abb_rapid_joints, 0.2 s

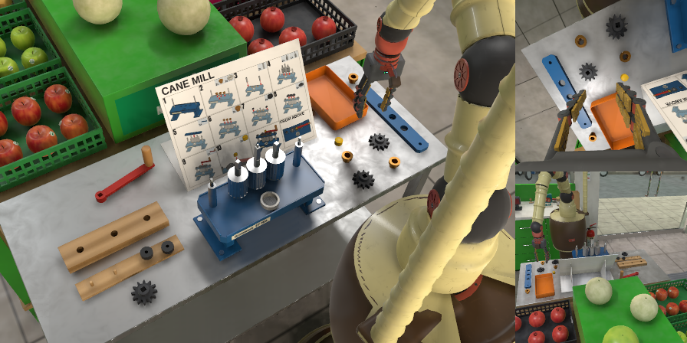R joints 32 26 36 87 1 31 -11, 512 -294 135, -1 1 -100, 37 93 1, 64. Torso joints 312. Base. Camera -171 591 1233, 48 -36 -80, -56 -83 3
MoveAbsJ [31.7,26.3,36.1,87.1,0.7,30.9,-10.6], vmax, fine, tool0;
g_MoveTo 63.8;
Set_torso [311.6];
Set_base [0.0,0.0,0.0];

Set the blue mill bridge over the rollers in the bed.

MoveAbsJ [35.5,32.1,35.0,81.6,-0.4,31.6,-21.5], vmax, fine, tool0;
Set_base [0.0,0.1,0.0];
